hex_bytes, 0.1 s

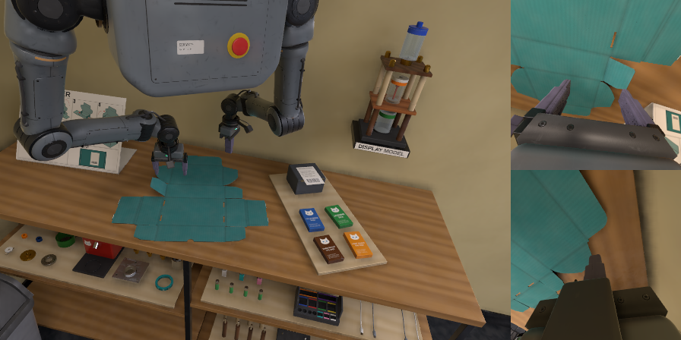R -35 748 1211, 0 100 1, 37 -1 93, 0. L -234 730 1003, -2 97 26, -100 0 -8, 90. Base. Camera 836, 6 57 82, 99 -10 0

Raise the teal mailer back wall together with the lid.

800800800800800800FF981E80A8748008008000BF800800800
